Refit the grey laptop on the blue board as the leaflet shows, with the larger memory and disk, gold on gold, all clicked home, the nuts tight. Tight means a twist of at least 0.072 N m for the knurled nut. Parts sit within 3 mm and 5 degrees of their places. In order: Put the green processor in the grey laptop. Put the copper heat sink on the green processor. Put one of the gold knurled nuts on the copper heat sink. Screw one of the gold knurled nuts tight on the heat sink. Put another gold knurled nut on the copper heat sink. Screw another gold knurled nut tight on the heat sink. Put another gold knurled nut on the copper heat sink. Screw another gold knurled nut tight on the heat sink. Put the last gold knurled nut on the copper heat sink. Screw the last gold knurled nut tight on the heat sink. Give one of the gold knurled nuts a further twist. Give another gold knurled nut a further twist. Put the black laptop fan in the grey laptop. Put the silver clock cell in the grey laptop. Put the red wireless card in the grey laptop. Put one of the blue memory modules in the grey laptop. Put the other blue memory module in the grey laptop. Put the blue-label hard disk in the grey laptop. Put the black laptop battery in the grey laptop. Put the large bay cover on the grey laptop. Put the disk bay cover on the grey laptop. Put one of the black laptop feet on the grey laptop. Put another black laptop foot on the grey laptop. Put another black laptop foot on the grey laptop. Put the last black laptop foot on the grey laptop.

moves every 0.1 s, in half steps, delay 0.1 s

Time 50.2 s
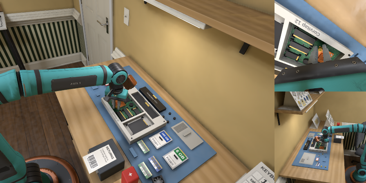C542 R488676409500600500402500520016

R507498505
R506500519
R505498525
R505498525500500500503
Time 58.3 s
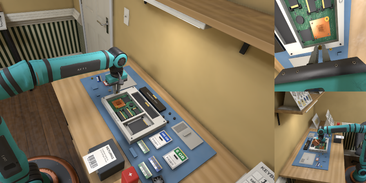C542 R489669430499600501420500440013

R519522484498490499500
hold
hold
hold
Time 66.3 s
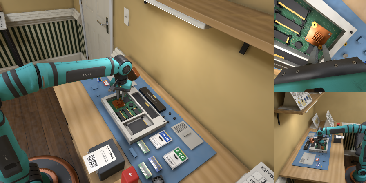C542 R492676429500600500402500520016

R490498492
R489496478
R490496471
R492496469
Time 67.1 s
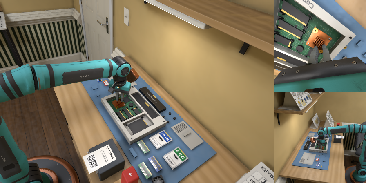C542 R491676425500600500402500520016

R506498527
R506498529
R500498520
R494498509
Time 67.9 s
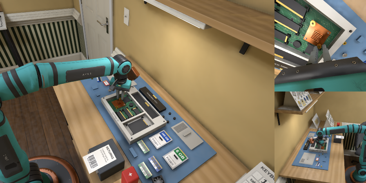C542 R491676428500600500402500520016

R497498476
R504496489
R508498507
R506498519
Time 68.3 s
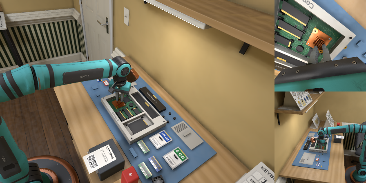C542 R491676425500600500402500520016

R506498527
R504498530
R500498522
R494498509
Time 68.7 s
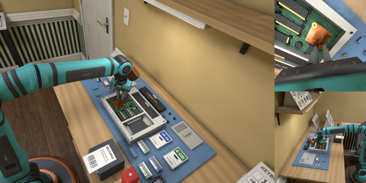C542 R492676429500600500402500520016

R490496492
R490496480
R490496471
R492498469
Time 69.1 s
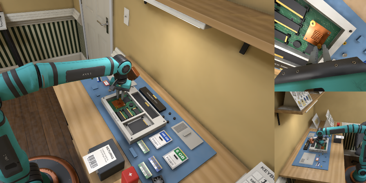C542 R491676428500600500402500520016

R497498476
R504498489
R506498507
R506498519
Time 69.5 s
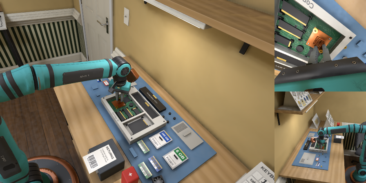C542 R491676425500600500402500520016

R506498527
R506498527
R500498520
R494498509
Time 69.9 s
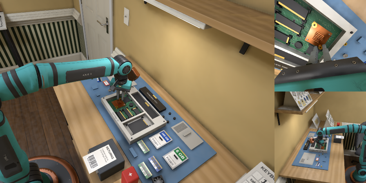C542 R492676429500600500402500520016

R491498494
R490496480
R490496471
R492496469
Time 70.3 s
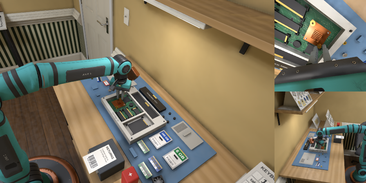C542 R491676428500600500402500520016

R491498477
hold
hold
R498498500
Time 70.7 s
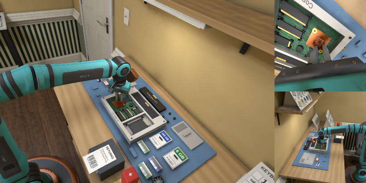C542 R491676425500600500402500520016

hold
hold
R502498500
R506498499
R508498509
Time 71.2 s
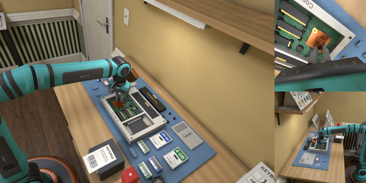C542 R491676425500600500402500520016

R506496519
R506496527
R506498527
R500498520
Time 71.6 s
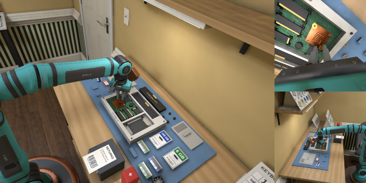C542 R492676429500600500402500520016

R494498509
R490496492
R489496478
R492496471
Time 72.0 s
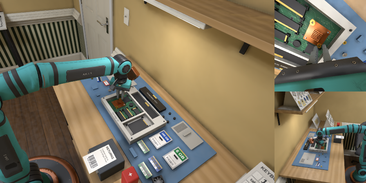C542 R492676429500600500402500520016

R492498471
R497498478
R504498489
R508498509
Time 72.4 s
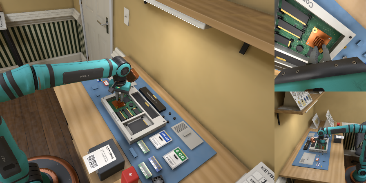C542 R491676425500600500402500520016

R507498523500492500503
R503500524500454500500
R497500515500410500500
R490498503500380500500
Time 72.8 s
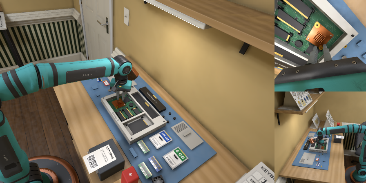C542 R492676428500600500400500496019

R492496498500372500500
R495498497500402500500
R496498498500450500490
R498498499500516500500
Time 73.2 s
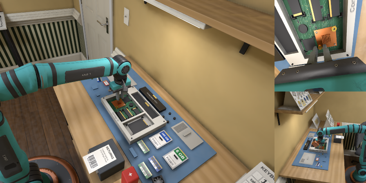C542 R491676428500600500421500438013

R500498500500574500500
R502498501500614500500
R502498501500630500496
R503498499500634500500
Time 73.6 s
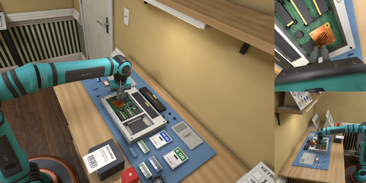C542 R492676428500600500400499491012

R502498498500634498500
R502498498500634498500
R501498497499634498500
R501498497499610498500
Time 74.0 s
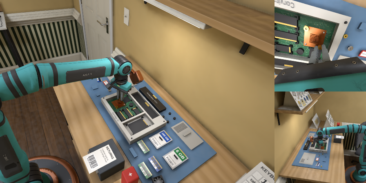C542 R492676428499600500426500567012

R500498497500576500500
R498498499500540500500
hold
R498498499
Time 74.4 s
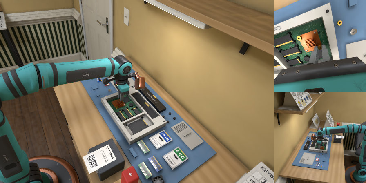C542 R492676428499600500453500588013

hold
hold
R497498501501454498510
R497498501501408498505
R494498501500376500500
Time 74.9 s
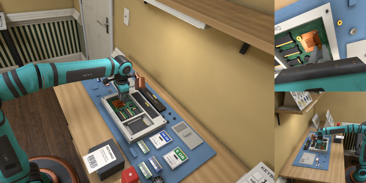C542 R492676428500600500441500581023

R494496500500370500500
R496496501500370500500
R496496500500370500500
R496498499500370500500
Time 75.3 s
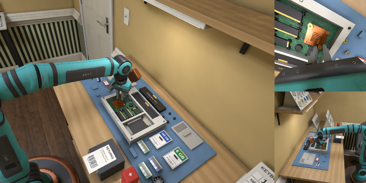C542 R492676428500600500401500514018

R496498498500370500500
R496498497500388500500
R497498497500430500500
R498498499502486501491
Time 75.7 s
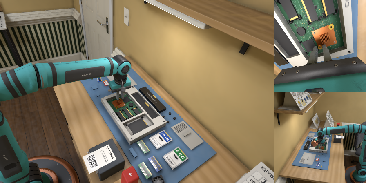C542 R491676428501600500418500443018

R500498500502544501500
R500498500500584500500
R502498501500606500500
R502498501500614500500
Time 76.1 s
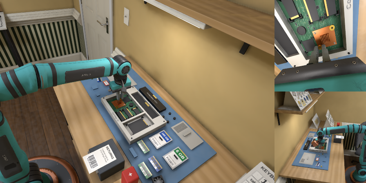C542 R491676428500600500406500466013

R502498499500616500494
R502498498500614500500
R502498498500612498504
R501498498499604498500
